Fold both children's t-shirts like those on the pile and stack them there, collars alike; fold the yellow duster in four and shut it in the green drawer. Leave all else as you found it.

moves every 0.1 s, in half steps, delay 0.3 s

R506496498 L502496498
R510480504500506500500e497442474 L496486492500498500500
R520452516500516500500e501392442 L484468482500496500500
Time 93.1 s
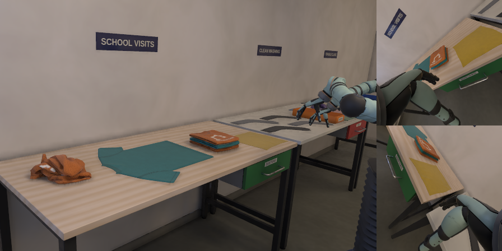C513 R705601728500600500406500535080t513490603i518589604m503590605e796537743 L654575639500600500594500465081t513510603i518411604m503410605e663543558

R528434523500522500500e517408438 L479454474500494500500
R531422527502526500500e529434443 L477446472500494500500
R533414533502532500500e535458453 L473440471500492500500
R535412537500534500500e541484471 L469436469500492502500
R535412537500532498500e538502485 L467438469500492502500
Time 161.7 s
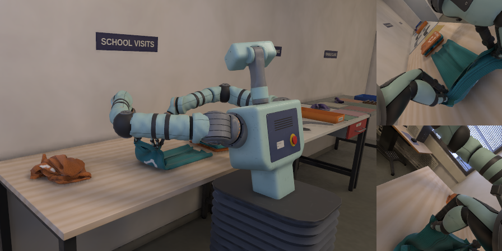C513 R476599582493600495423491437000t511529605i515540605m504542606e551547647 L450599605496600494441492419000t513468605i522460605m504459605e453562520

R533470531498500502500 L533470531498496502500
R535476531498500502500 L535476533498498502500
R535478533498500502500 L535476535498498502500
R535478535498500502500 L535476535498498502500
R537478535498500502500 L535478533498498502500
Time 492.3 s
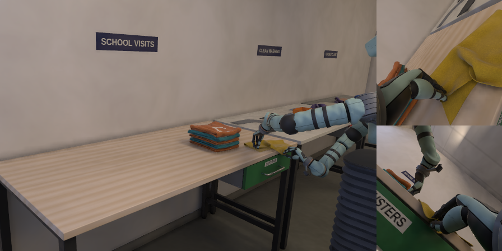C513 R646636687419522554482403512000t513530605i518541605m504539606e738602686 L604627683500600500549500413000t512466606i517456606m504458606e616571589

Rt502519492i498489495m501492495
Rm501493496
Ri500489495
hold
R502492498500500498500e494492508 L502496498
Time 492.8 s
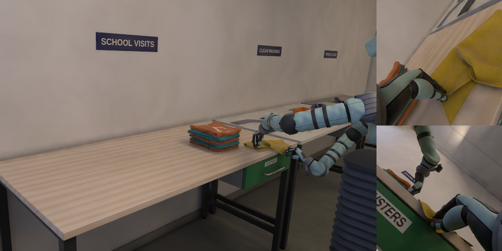C513 R646636687419522554482403512000t512532605i516541605m503538606e738602686 L604627683500600500549500413000t512466606i517456606m504458606e616571589

R504480500496500494500t503518493 L502490498
R504470502494500492500 L502484500500498500500
R504468500494500490500 L502480500
R506468500494500490500 L504480498500496500500
R506468500494500490500 L504482498
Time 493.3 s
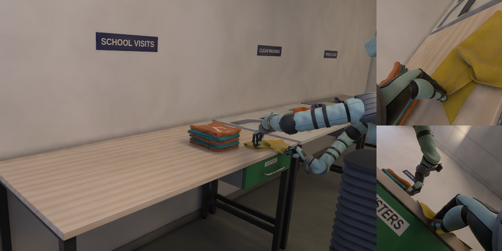C513 R646633688420527553478404515000t511533605i515541605m502538606e739599690 L604626683500600500549500413000t512466606i517456606m504458606e616570588

R504468506492500490500 L504480500500498500500
R506468518488498488500 L504478500500496500500
R507468526486498484500 L504478498500494502500
R507468528484498484500e511450542 L506478498502492502500
R507468528484498486500 L506478498502492502500
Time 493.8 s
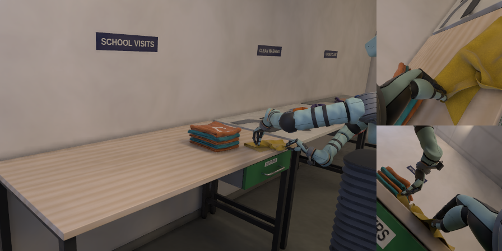C513 R647626689423538551468408522000t512533605i515541605m502538606e742594697 L605621683500600500552500414000t512466606i517456606m504458606e615568588

R507468528486498484500 L504476498502494500500
R505468528484496484500 L504476498502494500500
R505468530484496484500 L504478498500494502500
R507470532484500484500 L506478498500494502500
R505472534482502484500e510442524 L506478498502494500500
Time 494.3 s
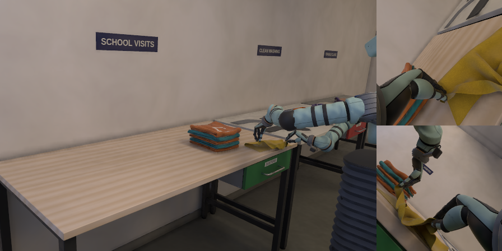C513 R649618697429557542453418533000t512533605i515541605m502538606e746581708 L606616683499600502557502418000t512466606i517456606m504458606e614567588

R503470538480502484500 L504478498502494500500
R503472540480502484500 L504476498500494502500
R503474540480502484500 L504476498500494502500
R503472540480502482500 L504476500502494500500
R505470540478504482500 L504478498502492500500
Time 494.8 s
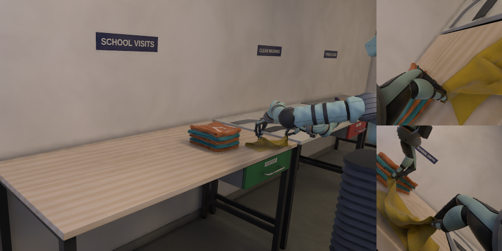C513 R651611707441575529441435548000t512533605i515541605m502538606e751563716 L607610683497600502562503422000t512466606i517456606m504458606e614564589

R505472540478504484500 L504478498500492500500
R503476530484502488500 L504482498500496500500
R502484514 L504490498
R500494502498500498500e492486500 L502494498
R500498498500500498500e492492500
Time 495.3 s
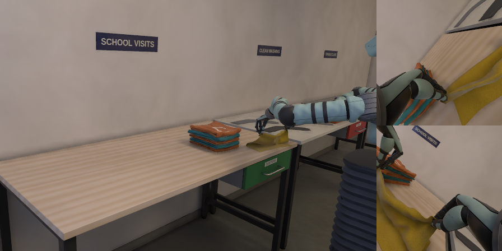C513 R652605718454587515434455560000t512533605i515541605m502538606e754549719 L607605683497600503567504426000t512466606i517456606m504458606e614562590

hold
hold
hold
hold
R502496496
hold
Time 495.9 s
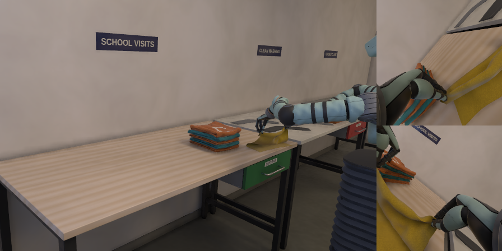C513 R652604719455588514433456560000t512533605i515541605m502538606e753547719 L608604683497600503567504426000t512466606i517456606m504458606e614562590

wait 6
R498472506494502496500 L498472500500496500500
R496448514486502492500 L496448502500494500500e498470510
R496440516484502490500 L496442502500496500500e498464512
R496438518484502490500 L496440502500496500500
R496440518484504490500 L496440502500494498500
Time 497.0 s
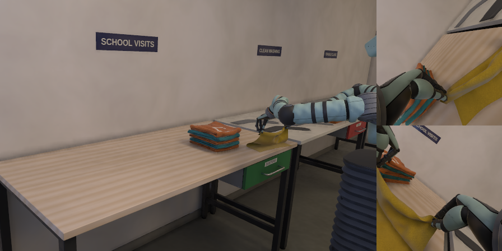C513 R652602719456589513433458561000t512533605i515541605m502538606e753545719 L607602683497600503568504427000t512466606i517456606m504458606e614560590

R496442518486504490500 L496442502
R496442512488502490500e488444488 L498444500498498498500
R496442506490500490500 L500444496
R496442504492500490500 L502444492498500500500
R496444502492500490500 L502444492498500498500
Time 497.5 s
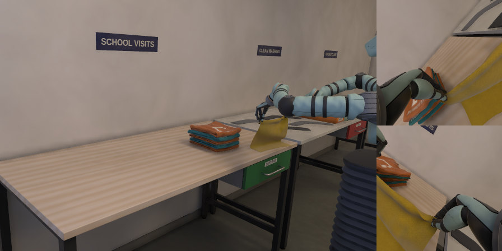C513 R650585724466594499431476569000t512533605i515541605m502538606e752525717 L606585685498600503571503430000t512466606i517456606m504458606e613549593

R496446502490500490500 L500444492
R496446502490500492500 L500446492498500498500
R498448500492500492500 L502450492
R500452496492500490500 L502452490
R500454494492500490500 L500454488
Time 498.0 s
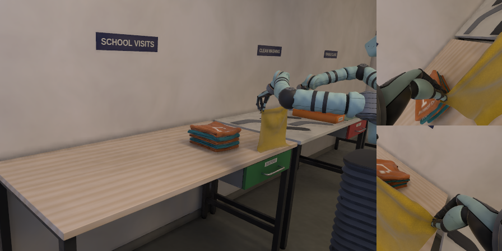C513 R649572725474596491430487570000t512533605i515541605m502538606e751517714 L606572683499600501571501430000t512466606i517456606m504458606e613543593

R500458494492500492500 L500458490
R502474496494500494500 L500474494
R502490498498500498500 L502490496
hold
hold
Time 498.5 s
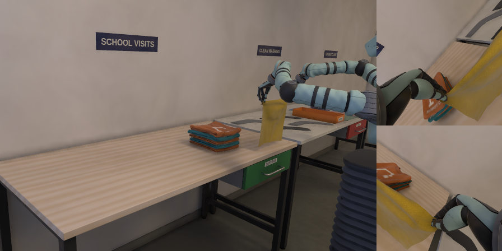C513 R649559725482597483429500570000t512533605i515542605m502538606e748511711 L606559681500600500571500430000t512466606i517456606m504458606e613535593

hold
L500496496
hold
hold
B507498500
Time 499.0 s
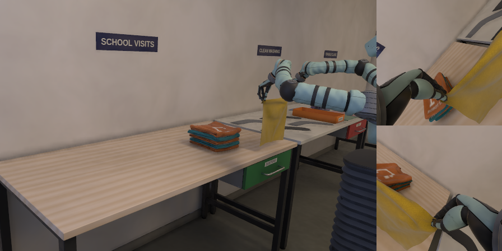C513 R649559725483597482429500570000t512533605i515542605m502538606e748511711 L606559681500600500571500430000t512466606i517456606m504458606e613535593

B519496500
B531493500
B541490499
B546489499
B545489500
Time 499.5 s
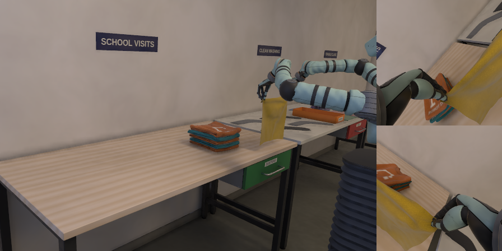C513 R647558728482597483429499570000t512533605i515541605m502538606e743512718 L604558685500600501571501430000t512466606i517456606m504458606e609536600

B539490500
B530493499
B517497499
hold
hold
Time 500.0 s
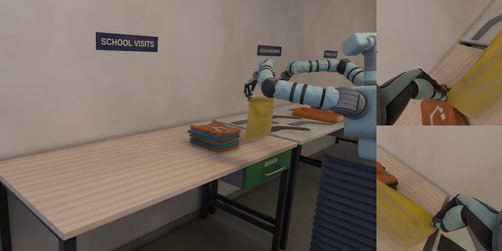C513 R633560752483597482429501571000t512533605i515542605m502538606e733511738 L590560708500600500571500430000t512466606i517456606m504458606e597535619

hold
hold
hold
hold
hold
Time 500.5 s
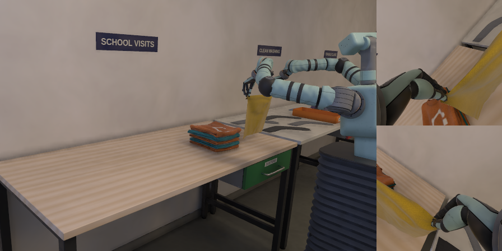C513 R633558751482597483429500571000t512533605i515542605m502538606e732511739 L589558708500600501571501429000t512466606i517456606m504458606e596535620

hold
hold
L502498498
hold
hold
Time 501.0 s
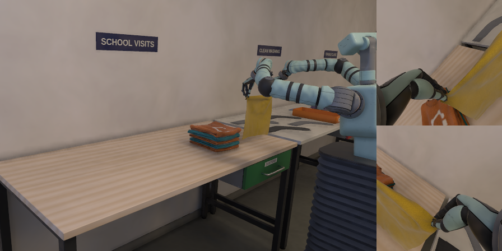C513 R632559752482597482429500571000t512533605i515542605m502538606e732511739 L589559709500600500571500429000t512466606i517456606m504458606e596535620

R500498498
hold
hold
hold
hold
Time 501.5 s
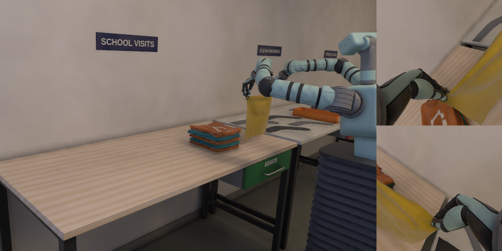C513 R632559753483597482429500571000t512533605i515542605m502538606e731511739 L589559709500600500571500429000t512466606i517456606m504458606e596535621

hold
hold
hold
hold
hold
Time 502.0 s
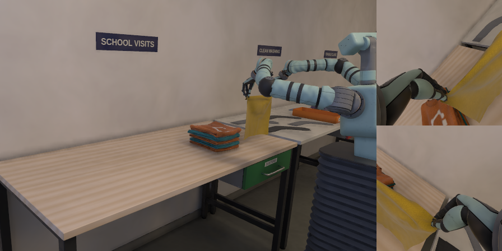C513 R632559752483597482429500571000t512533605i515542605m502538606e731511739 L589559709500600500571500429000t512466606i517456606m504458606e596535621

hold
hold
hold
hold
hold
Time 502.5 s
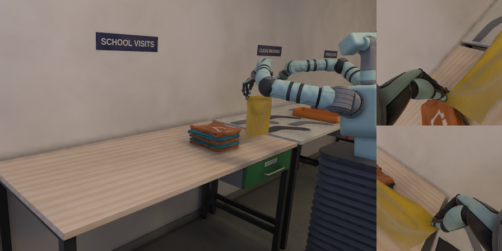C513 R632559752483597482429500571000t512533605i515542605m502538606e731511739 L589559709500600500571500429000t512466606i517456606m504458606e596535621

hold
hold
hold
hold
hold
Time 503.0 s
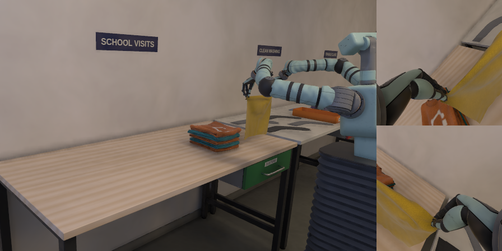C513 R632559752483597482429500571000t512533605i515542605m502538606e731511739 L589559709500600500571500429000t512466606i517456606m504458606e596535621

hold
hold
hold
hold
hold
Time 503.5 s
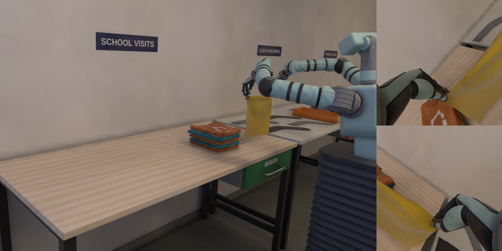C513 R632559752483597482429500571000t512533605i515542605m502538606e731511739 L589559709500600500571500429000t512466606i517456606m504458606e596535621

hold
hold
hold
hold
hold
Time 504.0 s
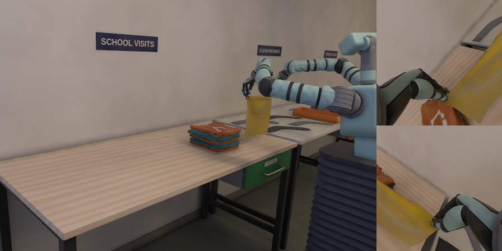C513 R632559752483597482429500571000t512533605i515542605m502538606e731511739 L589559709500600500571500429000t512466606i517456606m504458606e596535621

hold
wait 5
R498502504502500498500 L496506502
R494508508504500496500 L492516506
R492512510506500496500 L490522508
R494512510506500496500 L492522508
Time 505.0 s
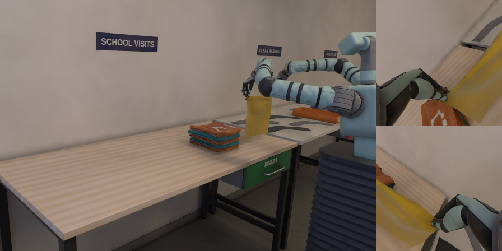C513 R632559753483597482429500571000t512533605i515542605m502538606e731511739 L589559709500600500571500429000t512466606i517456606m504458606e596535621

R504514498502500496500 L502520496
R516516486498500496500 L514518482
R522516480496500494500 L520516478
R522518480496500494500 L520518478
R520518480496500496500 L518520478
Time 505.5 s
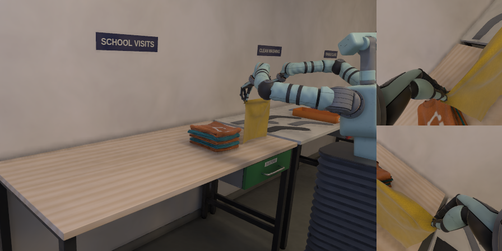C513 R631564754487598485429501571000t512533605i515542605m502538606e728513739 L587566711500600500571500429000t512466606i517456606m504458606e596539622

R518518480 L518518480
R518518482498500498500 L518518480
R520518480498500496500 L518518478
R522518480498500496500 L520518478
R520518480496500498500 L520518478
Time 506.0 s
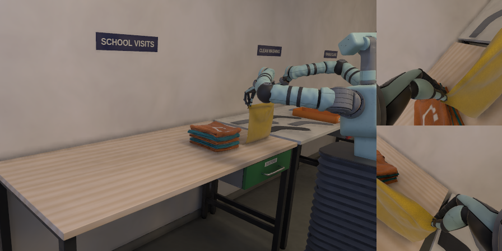C513 R636569749490598482429505571000t512533605i515542605m502538606e731513739 L593572706500600501571501429000t512466606i517456606m504458606e594542617

R520518480496500498500 L518518478
R520518480 L518518480
R520520480498500496500 L520520478
R520522480 L520520478
R520522480498500498500 L518520478
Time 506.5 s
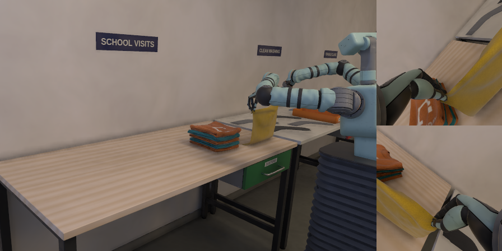C513 R641575744492598480430509570000t512533605i515542605m502538606e734514740 L598578701500600501571501429000t512466606i517456606m504458606e592545613

R522520480496500498500 L518522478
R522520478496500496500 L520522478
R520522478 L520520478
R520522480498500498500 L520522476
R520522480498500498500e504504502 L520522476
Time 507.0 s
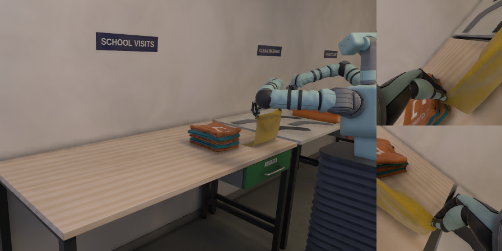C513 R647583738495597477430512570000t512533605i515542605m502538606e737516741 L603585695500600501571501429000t512466606i517456606m504458606e591548609

R522522478496500496500e500500500 L520522478
R524522476 L520522476
R522524478498500496500 L523524474
R522524478496500496500 L522524476
R522524476496498496500 L522524476
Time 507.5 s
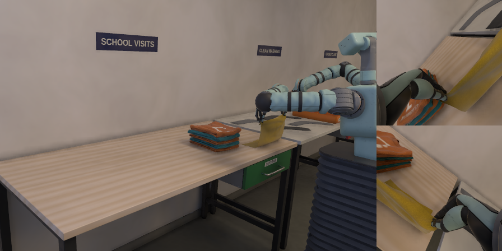C513 R652590733497597475430516570000t512534605i515542605m502538606e739517742 L609592689500600501571501429000t512466606i517456606m504458606e591551606

R522522478 L520522478
R514512486498500498500 L512512486
hold
L502498496
hold
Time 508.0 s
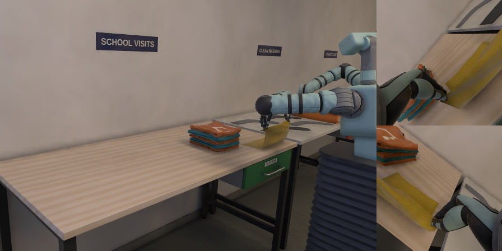C513 R657596728500596473430519569000t513534605i515542605m502538606e740519743 L614598684500600500571501429000t512466606i517456606m504458606e591555604

R502498500 L500496498
R496502506498500498500 L496500502
R490506512494500494500 L490506506
R486508514494500494500 L488510508
R484510514494500494500 L488510510
R484512516494500494500 L486512512
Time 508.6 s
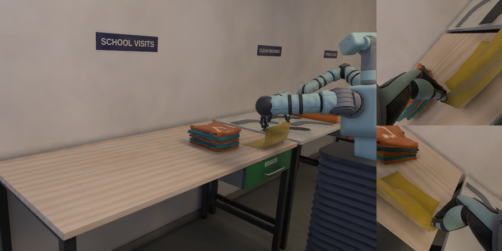C513 R656598729502595470431523569000t513534605i515542605m502538606e738520743 L613600685500600500571500429000t512466606i517456606m504458606e591556604

R482512518496500496500 L482512514
R482514518496500496500 L482512514500500500500
R482514518496500496500 L482514514
R480514518496500496500 L482514514
R480514518496500496500 L482514514
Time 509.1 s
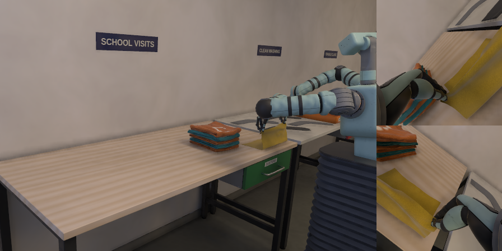C513 R651602734507593465432530567000t513534605i515542605m502538606e732523743 L609604689500600500571500429000t512466606i517456606m504458606e592559605

R482516516496500496500 L482514514
R482520516494500496500 L482516512502500502500
R482520516496500496500 L482518512
R482522516496500496500 L482518512502500504500
R482522516496500496500 L482518512502500504500
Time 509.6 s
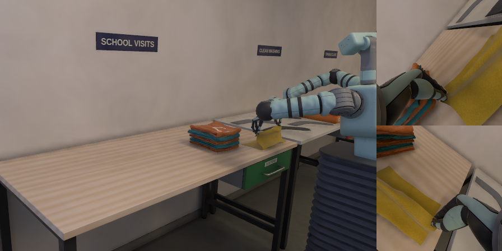C513 R645607738511591460434537565000t513534604i515542605m502538606e725529742 L603609693500600500571500429000t512466606i517456606m504458606e593562606

R482520516496500496500 L482518512504500502500
R484518516496500496500 L486518510504500502500
R490520514496500496500 L488516508504500504500
R490518512498500496500 L490514508
R490518512498500496500 L490514508504500504500
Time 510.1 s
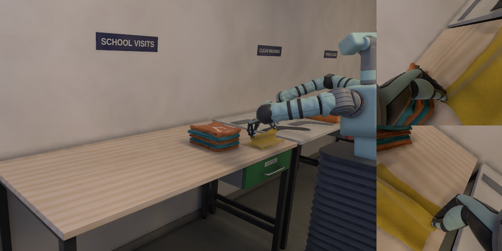C513 R640613743515589457435542564000t513534604i515542605m502538606e719535741 L599615697498600502571503429000t512466606i517456606m504458606e594565607

R490518512496500496500 L490516508
R492518512496500496500 L492516508504500504500
R494516508496500496500 L494512504
R500514502496500496500 L500510498502500502500
R502512500 L502510496502500502500
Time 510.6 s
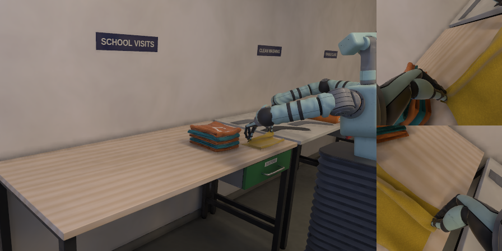C513 R636620746520586453438548562000t513534604i515542605m502538606e711544738 L595620700495600505571507430000t512466606i517456606m504458606e596569609

R502512500498500498500 L502510496502500504500
R502506500
hold
R502496500500500498500
L500496498
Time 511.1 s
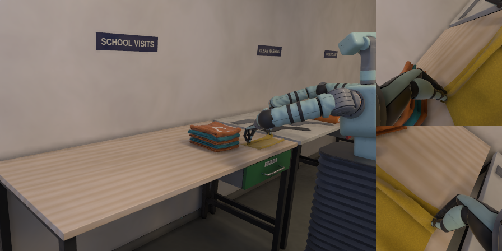C513 R636624747522584450439552560000t513534604i515542605m502538606e709549736 L595624700493600507570510430000t512466606i517456606m504458606e596571608

R502496498500500500500
R504492498 L502494496
R512480492504500504500 L508482490500500498500
R520468484506500506500e528464519 L514470484498500496500
R524462480506500506500e530456517 L516466480
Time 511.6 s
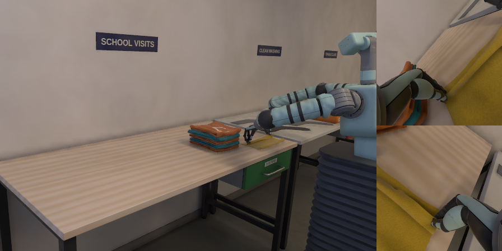C513 R636624747522583450440552560000t513534604i515542605m502538606e708549736 L595624700493600507570510430000t512466606i517456606m504458606e596571608

R524460480506500506500 L518466480498498498500
R522460480506500506500 L518466480496498496500
R522462480506500506500 L518466480
R524464480506500506500 L518466480496500498500
R526464477508500508500 L520468478496500496500
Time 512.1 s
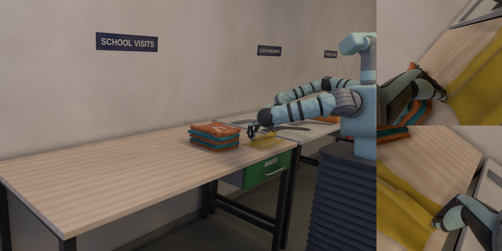C513 R641615742517588455437545563000t513534604i515542605m502538606e718537741 L600616695496600505571506430000t512466606i517456606m504458606e594568606

R527464475510500508500 L520468476496500496500
R527464475508500508500 L520468476496500498500e492476494
R527466475508498508500 L522468476496500498500e492474496
R526468477508498508500 L522470476496500496500
R526474477508500506500 L520476476
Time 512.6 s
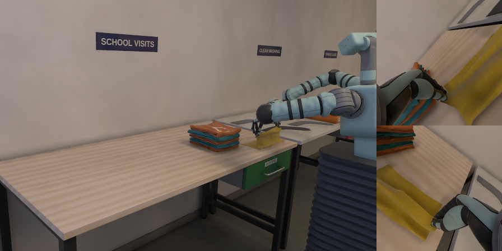C513 R646607736510592461434535566000t513534604i515542605m502538606e725529742 L605609691499600502571503430000t512466606i517456606m504458606e593564604

R526482477506500506500 L518482478
R524484476506500506500 L518486478
R524484476506500506500 L520488478
R526486477506500504500 L520486478
R524488480506500504500 L518488478
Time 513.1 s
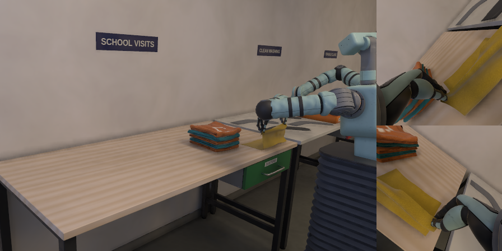C513 R653601730503595469431525568000t513534604i515542605m502538606e734521743 L611603684500600501571500430000t512466606i517456606m504458606e591559602

R508498492502500502500 L504500492
R494510508498500498500 L492510506
R486516516496500496500e478506500 L486516512
R486516516496500494500 L484516512
R488516514496500496500 L486516510
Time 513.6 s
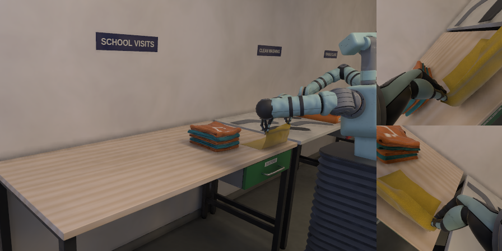C513 R657600727500596472431520569000t513534605i515542605m502538606e738520743 L614602682500600501571500430000t512466606i517456606m504458606e591558601

R488516514496500496500 L488516510
R488516516496500496500 L486514512500500502500
R486518518496500496500 L484516514502500502500
R484518518496500496500 L484518514502500502500
R484518516496500496500 L484516512502500502500
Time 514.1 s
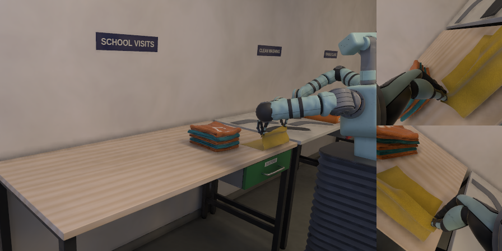C513 R652606731504594467432527568000t513534604i515542605m502538606e732523743 L610608686501600500571500430000t512466606i517456606m504458606e592561602

R486518518496500496500 L484516512502500502500
R486518518498500496500 L484516514
R486518518498500496500 L486516514502500502500
R486518518496500496500 L486516512
R486516516496500496500 L486514512502500502500
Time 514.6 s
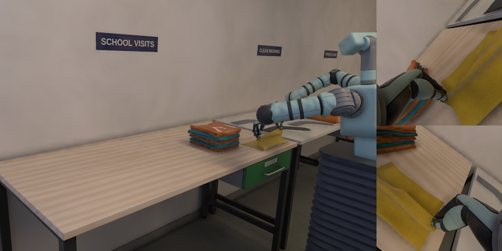C513 R648612736509592463433533566000t513534604i515542605m502538606e727528743 L605613690499600501571501430000t512466606i517456606m504458606e593565603

R488514516496500496500 L486512512502500504500
R488514514496500496500 L486512510
R488514514496500496500 L488512510502500502500
R488514514496500496500 L488512510
R488512514498500496500 L488512510502500502500
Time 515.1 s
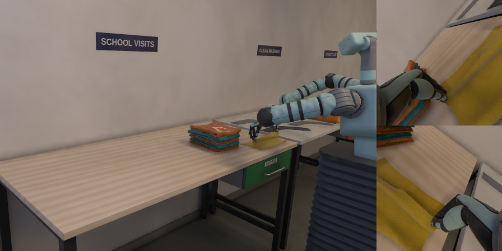C513 R643618740513590458435539565000t513534604i515542605m502538606e720536742 L601619694497600503571504430000t512466606i517456606m504458606e595568606

R488512516498500496500 L488510510
R488512514496500496500 L486510510502500502500
R490512512496500496500 L488508510502500502500
R492510512496500496500 L492506508502500502500
R492508512496500496500 L492504506502500502500
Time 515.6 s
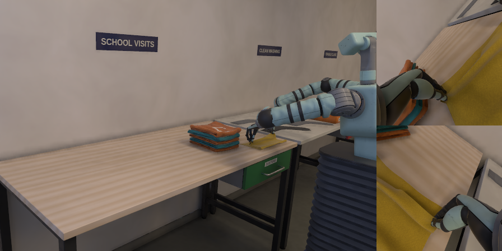C513 R639622744517587455437545563000t513534604i515542605m502538606e714543739 L597623698496600504571505430000t512466606i517456606m504458606e596571607

R492506510496500496500 L492504504502500502500
R492506512496500496500 L492504506502500502500
R492506510496500496500 L492504506
R496504504
hold
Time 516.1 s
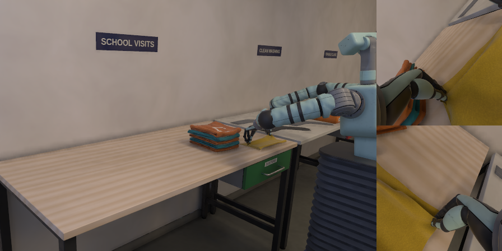C513 R636625747521584451439551561000t513534604i515542605m502538606e708549736 L595625700495600506571507430000t512466606i517456606m504458606e597572609

hold
hold
R504494502 L498494500504500504500
L496490502506500508500
L496488500506500508500
